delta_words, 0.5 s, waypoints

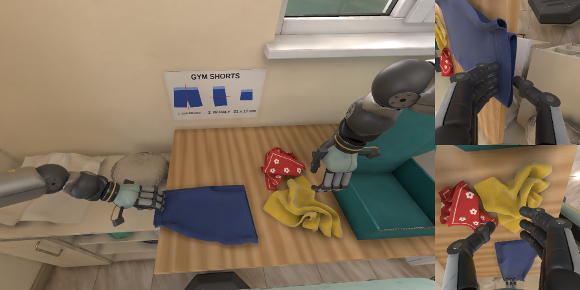R 301 460 280, -1 100 1, 7 1 -100, 39, tips 0 -29 145, 23 28 147, 0 28 147, -23 28 147. L -214 618 265, 71 70 5, -70 71 -5, 19, tips 0 17 145, 23 -20 147, 0 -19 147, -23 -19 147. Base. Camera 625, 0 75 66, 100 0 0

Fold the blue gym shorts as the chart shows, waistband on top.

R right 0 open 1t500500500i500500500m500500500r500500500 L right 4 up 4 away 1 tipaway 0 close 14t500495500i500509500m500510500r500509500 B500499500
